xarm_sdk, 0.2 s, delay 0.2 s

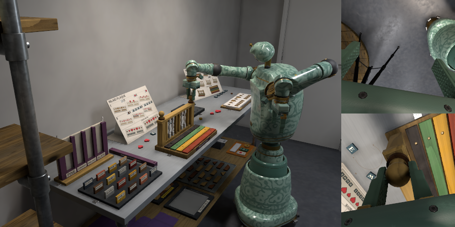R 571 -12 230, 0 0 -100, -77 64 1, 31. L 176 564 275, 0 1 -100, 0 -100 -1, 110. Base. Camera 663 1927 839, 2 -94 -35, -100 -2 0
right.set_servo_cartesian([570.7, -12.0, 229.7, 179.7, 0.1, -129.4])
right.set_gripper_position(243)
left.set_servo_cartesian([175.5, 563.8, 274.6, -179.6, 0.0, 0.1])
left.set_gripper_position(850)
base.move(0.0, 0.0, 0.0)

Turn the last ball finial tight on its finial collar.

right.set_servo_cartesian([570.8, -11.9, 229.1, 179.6, -0.3, -157.2])
right.set_gripper_position(168)
base.move(0.0, 0.1, 0.0)
